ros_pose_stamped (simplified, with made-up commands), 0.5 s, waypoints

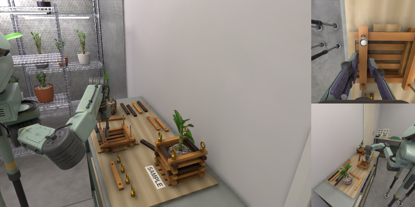R 529 -2 887, 0 0 -100, 100 0 0, 26. Base. Camera 396 -921 1454, 37 84 -41, 92 -39 2
pose: {position: {x: 0.5293, y: -0.0021, z: 0.8866}, orientation: {x: -0.705, y: -0.709, z: -0.001, w: 0.001}}
gripper: {position: 0.0260}
base: {forward: 0.0000, left: 0.0000, turn_left: 0.000}

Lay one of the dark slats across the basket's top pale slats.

pose: {position: {x: 0.5292, y: -0.0022, z: 0.9028}, orientation: {x: -0.706, y: -0.709, z: -0.002, w: 0.000}}
gripper: {position: 0.0304}
base: {forward: -0.0001, left: 0.0000, turn_left: 0.000}
